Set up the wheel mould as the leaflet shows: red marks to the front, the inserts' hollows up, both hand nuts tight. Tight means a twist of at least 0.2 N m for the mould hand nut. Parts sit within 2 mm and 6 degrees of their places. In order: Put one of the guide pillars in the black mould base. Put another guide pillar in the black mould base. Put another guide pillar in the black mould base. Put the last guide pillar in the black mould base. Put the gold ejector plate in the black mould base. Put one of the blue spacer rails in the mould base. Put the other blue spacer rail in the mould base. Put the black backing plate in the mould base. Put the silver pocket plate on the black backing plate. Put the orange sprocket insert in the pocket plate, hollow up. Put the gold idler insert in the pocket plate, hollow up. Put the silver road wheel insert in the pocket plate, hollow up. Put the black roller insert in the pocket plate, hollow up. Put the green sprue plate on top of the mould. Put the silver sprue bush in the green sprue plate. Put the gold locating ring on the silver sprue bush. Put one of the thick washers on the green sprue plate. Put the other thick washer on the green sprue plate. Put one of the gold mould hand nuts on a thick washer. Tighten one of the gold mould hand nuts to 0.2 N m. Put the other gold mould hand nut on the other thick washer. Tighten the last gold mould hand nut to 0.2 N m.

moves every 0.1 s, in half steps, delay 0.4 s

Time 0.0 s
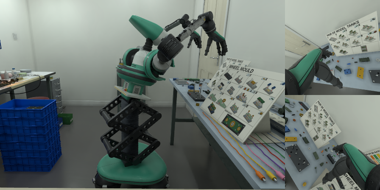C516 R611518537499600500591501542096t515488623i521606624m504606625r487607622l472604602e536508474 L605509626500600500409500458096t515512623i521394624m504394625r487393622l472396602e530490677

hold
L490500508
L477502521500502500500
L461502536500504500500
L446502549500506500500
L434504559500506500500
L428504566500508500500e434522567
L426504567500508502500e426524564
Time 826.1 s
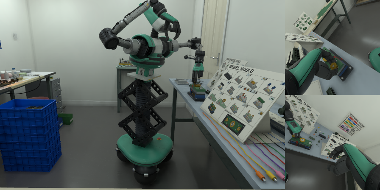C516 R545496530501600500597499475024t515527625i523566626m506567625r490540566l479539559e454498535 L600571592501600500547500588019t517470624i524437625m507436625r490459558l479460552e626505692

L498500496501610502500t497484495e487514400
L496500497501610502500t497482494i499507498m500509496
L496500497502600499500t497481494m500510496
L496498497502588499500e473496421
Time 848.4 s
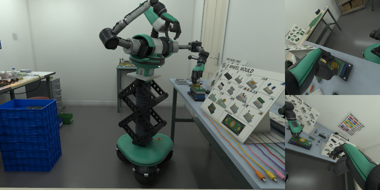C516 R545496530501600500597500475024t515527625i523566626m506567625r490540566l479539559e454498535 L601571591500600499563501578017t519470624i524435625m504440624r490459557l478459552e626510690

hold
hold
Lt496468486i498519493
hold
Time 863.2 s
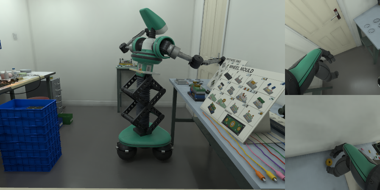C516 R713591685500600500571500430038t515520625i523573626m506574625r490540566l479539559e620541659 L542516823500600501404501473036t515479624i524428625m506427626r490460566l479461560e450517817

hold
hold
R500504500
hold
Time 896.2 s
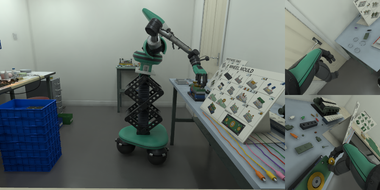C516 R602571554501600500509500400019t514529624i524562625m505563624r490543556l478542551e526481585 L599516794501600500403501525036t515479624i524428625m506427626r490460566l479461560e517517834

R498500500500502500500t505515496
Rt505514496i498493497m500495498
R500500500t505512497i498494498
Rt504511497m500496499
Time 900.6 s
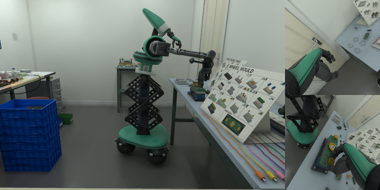C516 R602571554499600500518500598022t515528625i524564626m506565625r490540566l479539559e537512579 L599516794501600500403501525036t515479624i524428625m506427626r490460566l479461560e517517834

R500498502502606498500t504521493r500500497
R500498502500606498500m500491497r500500497l500500498e417458524
R500498502500602500500t504520494i498489497m500493498r500500497l500500498
R500498500500588500500t504519494l500500498
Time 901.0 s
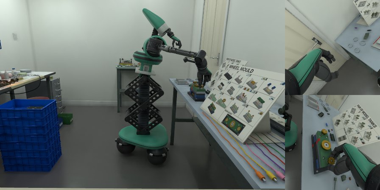C516 R602571554498600500575501566019t514530624i524564625m506564624r490540563l479539556e519505580 L599516794501600500403501525036t515479624i524428625m506427626r490460566l479461560e517517834

R500498500500574500500t504518495i498490497r500501497l500501498
R502498500498566500500t503516495i499490497m500494497
R502498500498558500500t503514496i499491497m500495498l500501499
R502498500500548498500t502514496r499501499l500501499
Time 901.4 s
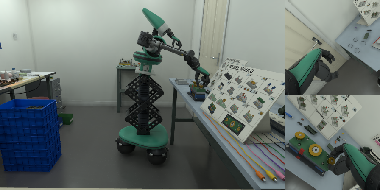C516 R602571554499600501600501499019t514530624i524564626m506564625r491540559l479539553e506494585 L599516794501600500403501525036t515479624i524428625m506427626r490460566l479461560e517517834

R502498500500544498500t502513497i498492498m500496499r499501499
R502498502502542500500l500501499e551446523
R502500502502542500500r500501499e508496500
R500500500502556500500t504512497i499493498e478534481
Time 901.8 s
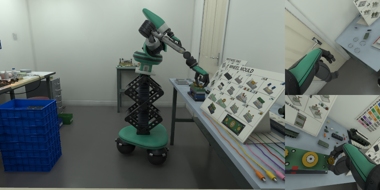C516 R602571554499600500590501457019t514529624i524563625m506563625r490541557l479541552e514476590 L599516794501600500403501525036t515479624i524428625m506427626r490460566l479461560e517517834

R500500500500580500500t505511497i499495498m501497498r500501499
R502500500500598500500t505509498m501498499r500501499
R502500500500604502500t504508498r500501500
R502500500500602502500t504511497m500497499
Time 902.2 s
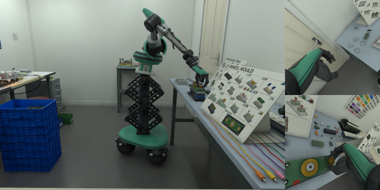C516 R602571554500600501571501429019t513529624i524563626m506564625r490542556l478542551e518472591 L599516794501600500403501525036t515479624i524428625m506427626r490460566l479461560e517517834

R502500500500590502500t504514496i499493498m500495498
R500500500502566502500t504516496
R500500500502534500500t505517495i499492498m500494498
hold
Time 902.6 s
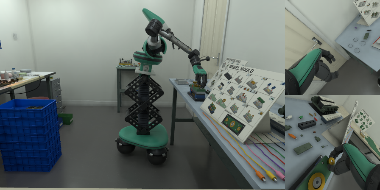C516 R602571554500600500505500400020t514528624i524563625m506564625r490543556l478542551e525481585 L599516794501600500403501525036t515479624i524428625m506427626r490460566l479461560e517517834

hold
R500498500t505516496
Rt503509498i499495499m500497499
Rt500501500i500499500m500499500
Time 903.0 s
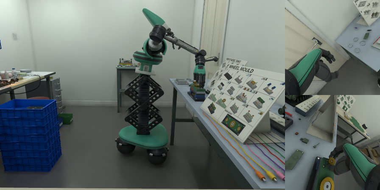C516 R602571554501600500475500403019t514529624i524563625m507564625r490543556l478542551e529488582 L599516794501600500403501525036t515479624i524428625m506427626r490460566l479461560e517517834

R500500500500498502500t500499500i500501500m500501500
Rt500499500i500502500m500502500
R500500502502488500500t501499500i500503500m500503500
R500500500502464500500t501498500i500503500m500503500
R498500500500438500500t501496500i500505500m500505500r500498502l500499501
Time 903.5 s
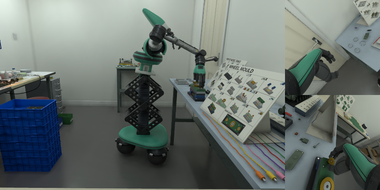C516 R602571554500600500476500403022t513527625i524564626m506565625r490543556l478542551e529488582 L599516794501600500403501525036t515479624i524428625m506427626r490460566l479461560e517517834

R498498500500414500500m500503500r500499504l501498505
R498498502500400500500l500499504
R498500502500396498500r500499507l500499503
R498500502500406498500l500500502e479462525
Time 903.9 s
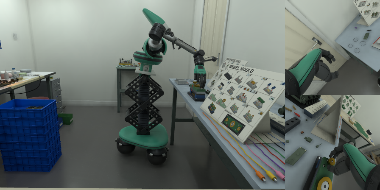C516 R602571554500600500502500400028t514525625i524568626m507569625r490542557l478541551e526482584 L599516794501600500403501525036t515479624i524428625m506427626r490460566l479461560e517517834

R498500500500430498500
R498498498500450500500r500500502l500500502
R500498496500458500500
R498498496500460498500l500500502
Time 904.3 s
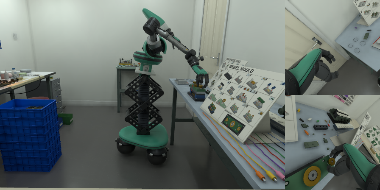C516 R602571554499600501568501427032t515523625i524570626m507571625r490541564l478540556e518474590 L599516794501600500403501525036t515479624i524428625m506427626r490460566l479461560e517517834

R498498498500456498500
R498500500500448500500
R500502502500440500500l501500501
R502502502500436500500
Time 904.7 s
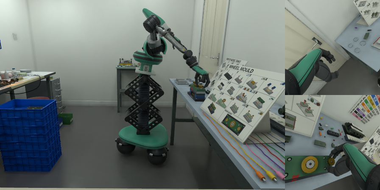C516 R602571554499600500589501454032t515523625i524570626m507571625r490541566l478540558e516474590 L599516794501600500403500525036t515479624i524428625m506427626r490460566l479461560e517517834

R502500500500426500500
R500500500498410500500l500499501
R500498500498398498500
R500498498500394498500
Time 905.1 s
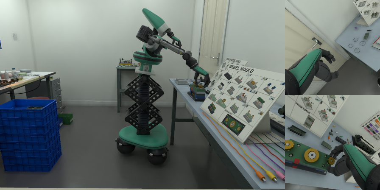C516 R602571554499600501600501494032t515523625i524570626m507571625r490541566l479540559e506493585 L599516794501600500403501525036t515479624i524428625m506427626r490460566l479461560e517517834

R500500498500392500500
R500502500498392500500
R500502500498400500500
R498502498498414502500
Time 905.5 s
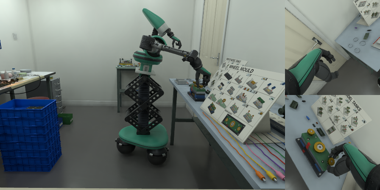C516 R602571554500600501579500561032t515523625i524570626m507571625r490541566l479539560e516506580 L599516794501600500403501525036t515479624i524428625m506427626r490460566l479461560e517517834

R498502498498442502500
R498502498498476502500
hold
R498500500498500502500
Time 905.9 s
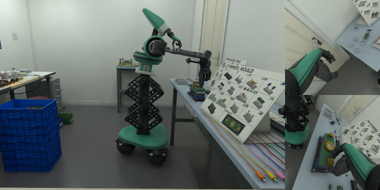C516 R602571554501600501518499598032t515523625i524570626m507571625r490541566l479539560e536512578 L599516794501600500403501525036t515479624i524428625m506427626r490460566l479461560e517517834

hold
Rt500501500i500498500
Rt500506500i500493500m500495500
hold
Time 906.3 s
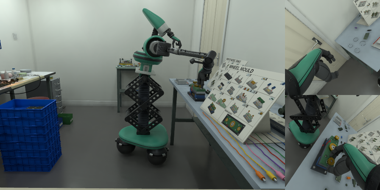C516 R602571554500600501507499600032t515523625i524570626m507571625r490541566l479539560e540513579 L599516794501600500403501525036t515479624i524428625m506427626r490460566l479461560e517517834

Rt500506500m500495500
R498500500500502500500t501502499i499498499m499500500
R500500500500518500500t501512497i499493498m500496499r500500499l500501498
R500500500500542502500t502520494i498489497m500492497r500500497l501500497
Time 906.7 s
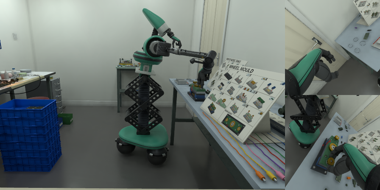C516 R602571554500600500507500600024t515527625i524565626m506567625r490541566l479539560e540513579 L599516794501600500403501525036t515479624i524428625m506427626r490460566l479461560e517517834

R500498500500568500500t503523492i498488496m500491496l501500497
R500498502502590500500i498488496r500500497l501501497
R498498502502604500500t504522493i498487496m499491497r500500497l501500497
R500498502502608500500t504521493l500500498e400464516
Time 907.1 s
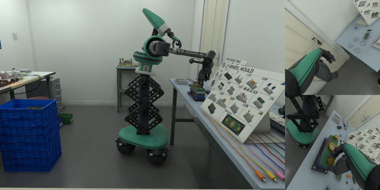C516 R602571554499600500522500598020t514529624i524563626m506564625r490541565l479539558e536512578 L599516794501600500403501525036t515479624i524428625m506427626r490460566l479461560e517517834

R500498502500606498500m500492497r500500497l500500498
R500498502500604498500t505518495i498489497m500493498l500500498
R500498500500594500500t504515496i498492498m500495498r500500497l500501498
R500498500500578500500t504513497m500496498l500501498
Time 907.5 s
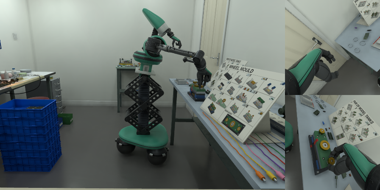C516 R602571554498600501581501558018t513530624i525563625m506564625r491540561l479539555e516505580 L599516794501600500403501525036t515479624i524428625m506427626r490460566l479461560e517517834

R500498500498568500500t504510498i498493498r499501498
R502498500498564500500t504508498i498494498m500497499l500501499
R502498500500554498500t503507498m500498499
R502498500500546498500i499494498r500502499e559420527
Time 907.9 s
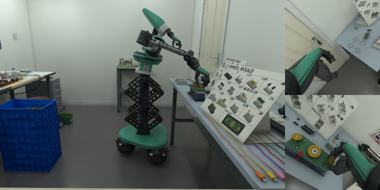C516 R602571554499600501600501493019t514529624i525563626m506564625r491540558l479540552e506492585 L599516794501600500403501525036t515479624i524428625m506427626r490460566l479461560e517517834

R502500502500542500500t502509498i499494498r500502500e555438525
R500500504502542500500t502513497i499493498m500497499e528474511
R500500502502548500500t503516496i498492498m500495499r500501500e490516492
R500500500502570500500t504516496i498491497m500494498r500500499
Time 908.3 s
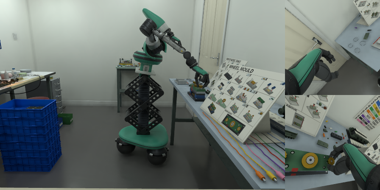C516 R602571554500600500589500454020t515528624i524563626m506564624r490541557l478541552e516474590 L599516794501600500403501525036t515479624i524428625m506427626r490460566l479461560e517517834

R500500500500592500500t505515496
R502500500500604500500t504513497i498492498
R502500500500606502500t504512497m500495498
R502500500500596502500t504512497m500496499
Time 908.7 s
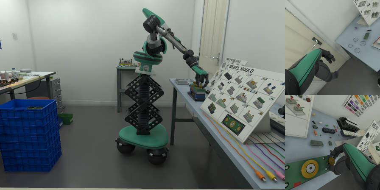C516 R602571554500600501565501424019t514530624i524563626m506564625r490543557l478541551e518474590 L599516794501600500403501525036t515479624i524428625m506427626r490460566l479461560e517517834

R500500500502580502500t504511497i499493498l500501499
R500500500502548500500t504510498i499494498m500497499
Rt504509498
Rt504508498i499495498m500498499l500500501
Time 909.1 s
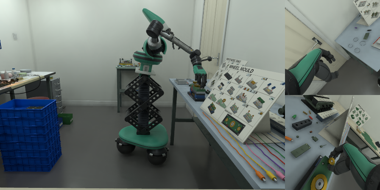C516 R602571554500600500496500400020t514529625i523563626m506564625r490543556l478541551e526483584 L599516794501600500403501525036t515479624i524428625m506427626r490460566l479461560e517517834

Rr500500501
Rt503506499i500496499
Rt501502500i500498500m500499500r499500500l500500499
Rt500499500i500501500m500501500r500500499
